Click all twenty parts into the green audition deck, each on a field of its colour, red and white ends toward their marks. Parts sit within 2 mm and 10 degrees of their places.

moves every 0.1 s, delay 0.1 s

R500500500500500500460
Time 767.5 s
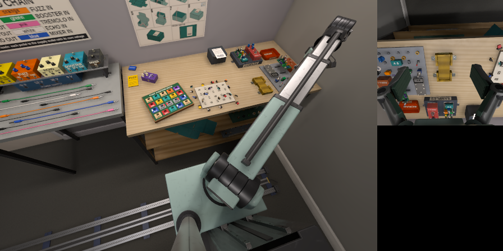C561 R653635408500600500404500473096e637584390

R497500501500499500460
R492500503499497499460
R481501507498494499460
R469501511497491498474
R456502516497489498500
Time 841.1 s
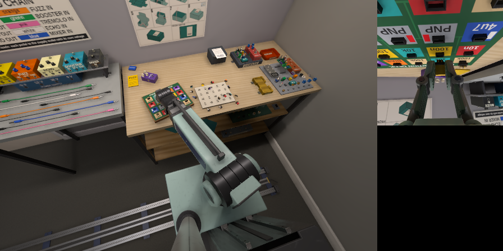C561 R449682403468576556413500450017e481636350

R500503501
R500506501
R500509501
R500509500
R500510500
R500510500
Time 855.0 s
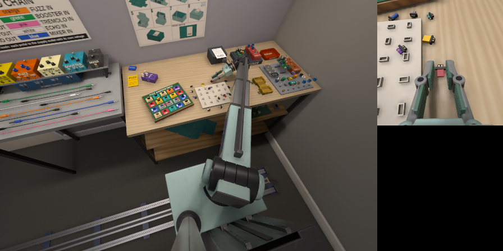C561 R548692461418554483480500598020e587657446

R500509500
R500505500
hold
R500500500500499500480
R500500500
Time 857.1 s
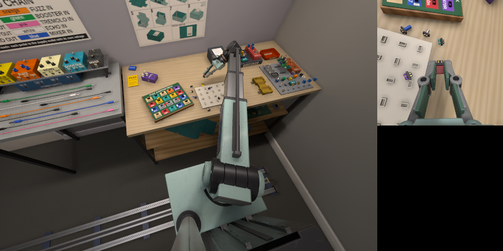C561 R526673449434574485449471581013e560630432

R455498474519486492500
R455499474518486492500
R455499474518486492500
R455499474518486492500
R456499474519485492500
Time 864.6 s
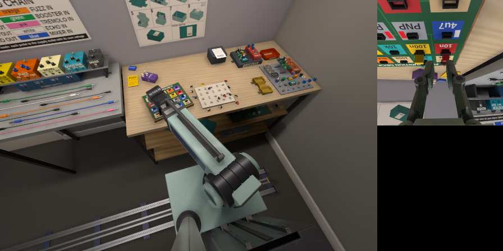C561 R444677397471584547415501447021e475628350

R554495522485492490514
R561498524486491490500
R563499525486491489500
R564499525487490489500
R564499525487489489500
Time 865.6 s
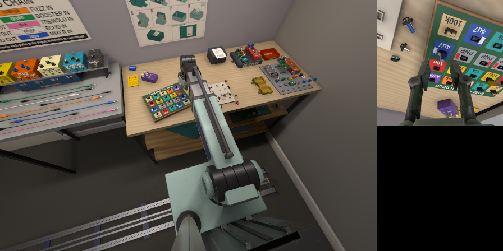C561 R496675418491599507437500422035e507619389

R565500524495483492500
R565500524496482494500
R565501524496481496500
R565501524497481497500
R565501524497481498500
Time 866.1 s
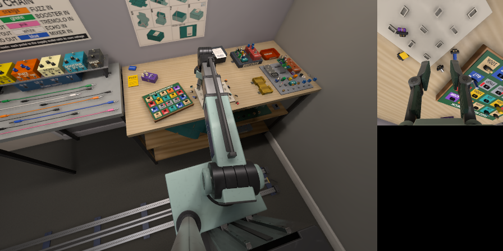C561 R524675428498600499459498409035e527619403

R565500524497481499500
R565500524496481500500
R565503524494481501500
R565506524493482501500
R564513524491482501500
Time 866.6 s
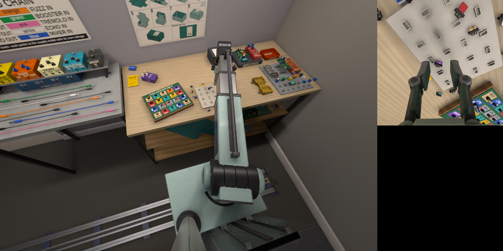C561 R552676438498600492486491401035e550620418

R561519523490483501500
R553524520488484501500
R544527518488486501500
R531522513489489501500
R521516508491492500500
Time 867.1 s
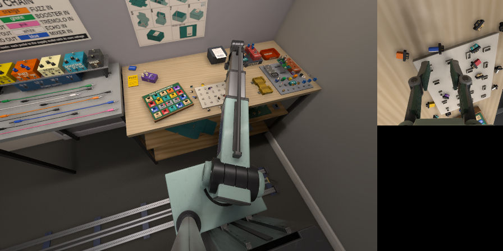C561 R573685446499597475509475403035e568629436

R511509504
hold
hold
hold
R499504499501501499500
R499508497501502497500
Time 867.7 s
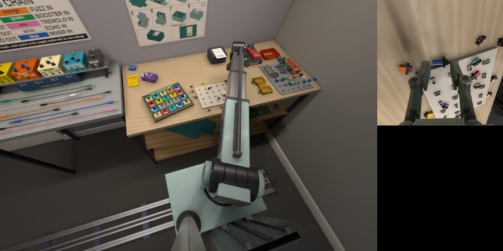C561 R576688447501596471512471405035e570632439

R499512496
R500513495
R500512496
R500509497
hold
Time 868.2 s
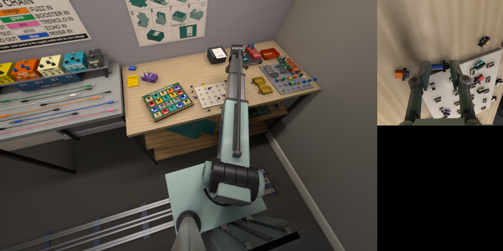C561 R576692446503596471510471405035e569636437

hold
hold
R500500500500501500465
hold
hold
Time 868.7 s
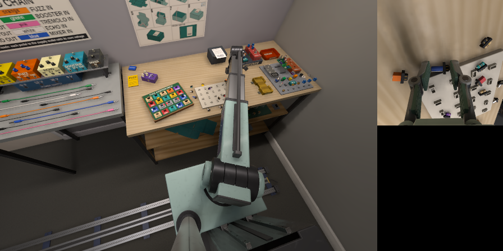C561 R576693446503596472509471405033e569637437

hold
hold
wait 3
R500496501
R500491502501499500500
R500486503502496498500
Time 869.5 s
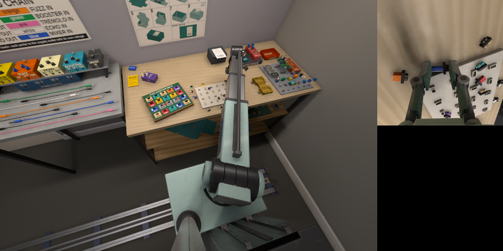C561 R576692446503596472509472405030e569636437

R500483502505493496500
R500486501508489494500
R500491499510485492500
R501496499512482490500
R502498499513481489500
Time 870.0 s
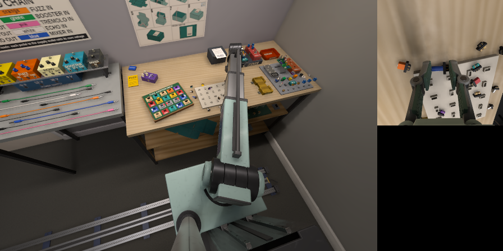C561 R576687446515598484523481405030e563630431

R503499499513481489500
R503500498513482490500
R503500498513482490500
R504500498513481490500
R504500499513481489500
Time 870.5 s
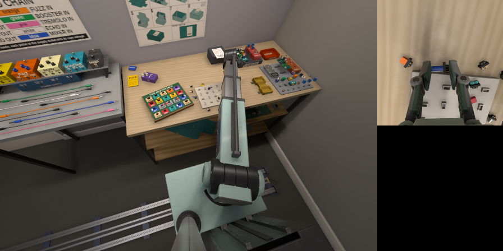C561 R577687446531595509547493412030e556631416

R504501499513481489500
R504501499513482490500
R504501498513482490500
R504501498513481490500
R504503498513481490500
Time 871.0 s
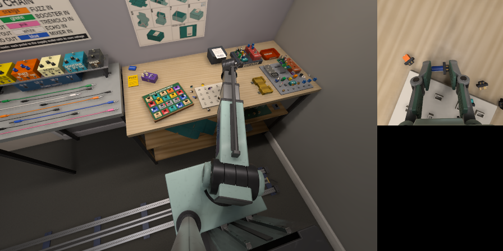C561 R579687445538585535569500427030e553636400

R504505498513481490500
R504508498513482490500
R502509498511485491500
R501507499508489494500
hold
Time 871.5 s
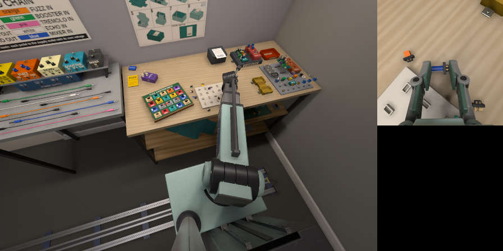C561 R580690445537572558584500446030e555645387

R501502500502497499500
hold
hold
hold
R500504500
R500508499
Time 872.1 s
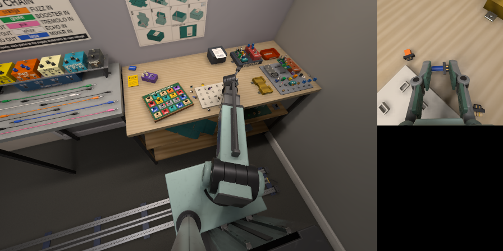C561 R580691445536571561586500448030e555646386

R500510500
R500508500
R500505500
R500503500500500499510
R500501500500500499508
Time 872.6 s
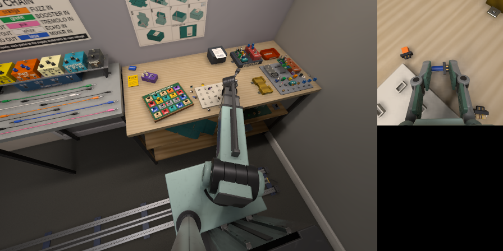C561 R580694444537571561586500448030e555649386

hold
hold
hold
hold
R500496500
R500492500500501500500
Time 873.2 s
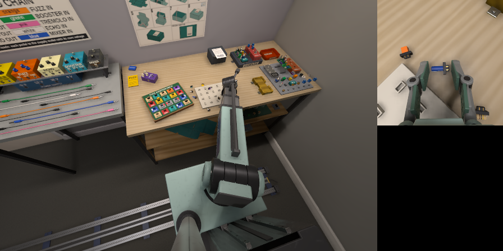C561 R580694444537570561586499448038e555648386

R500490500500504500500
R499490500500509499500
R499492500501515497500
R498495501501520496500
R499497501501523496500
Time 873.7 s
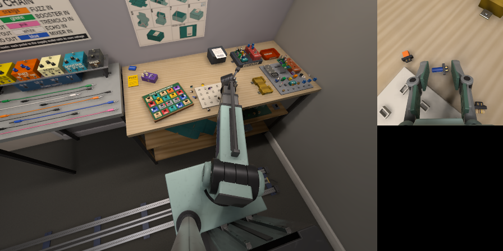C561 R580690444545570556579498439039e550646389

R499498501501524496490
R499498500501524496500
R499498500501524495500
R499499501501525495500
R499499501501525495500
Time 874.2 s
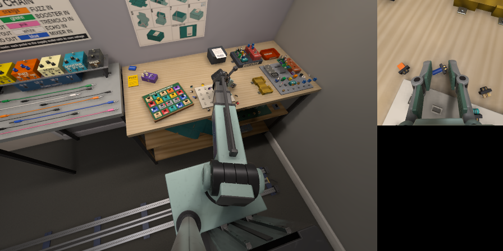C561 R580690445566565538553495415029e540648400

R500499501501525496500
R500499501501524496500
R500499501501524496500
R500499502501524495500
R500499502501524495500
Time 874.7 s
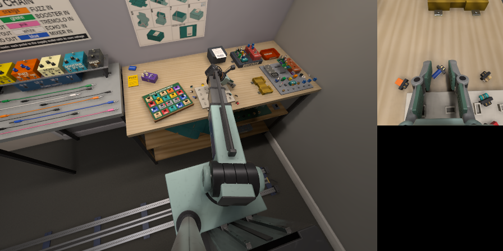C561 R580689445579560512519495402029e534650415

R500499502500524496500
R501499501500525496500
R501499501500525496500
R502500501501525496500
R502500501501524496500
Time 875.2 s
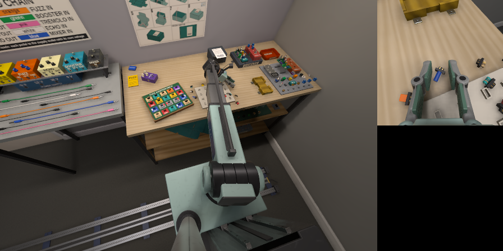C561 R580689446582555484483496402029e534653432

R502500502501524496500
R501500502501523496500
R500500502500519496500
R500500501500514497500
R500500500500509498500
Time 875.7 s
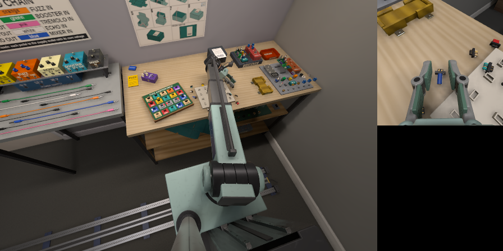C561 R580689446576551459453499412029e537655446

hold
hold
hold
R501507500
R501514501500499500500
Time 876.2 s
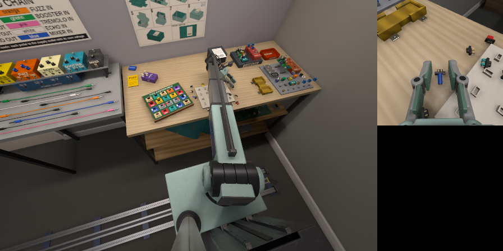C561 R580689446574550455448500415029e538656447

R501518501
R500515501
R500509500
hold
R500502500
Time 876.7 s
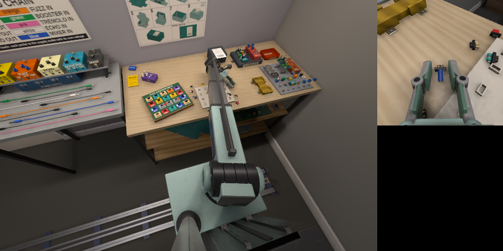C561 R581694446574550455448500414029e538661447

R500501500500500500472
hold
hold
hold
hold
